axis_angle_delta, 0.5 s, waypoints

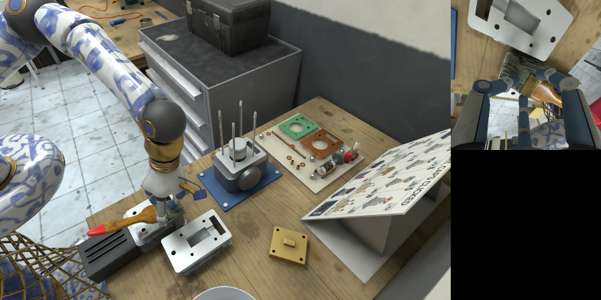R 409 -313 106, -24 3 -97, -97 5 24, 41, tips 0 -21 146, 30 10 149, -30 11 149. Base. Camera 384 -653 622, 35 58 -73, 83 -56 -4

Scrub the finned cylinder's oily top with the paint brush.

position: -7.7 0.2 0.0; rotation: 0.35 0.89 0.31 0.8; gripper: 2.0; thumb: 0.0 -2.1 0.2; index: -2.7 -0.4 -1.0; middle: 2.7 -0.5 -1.0
base: 0.0 0.0 0.0
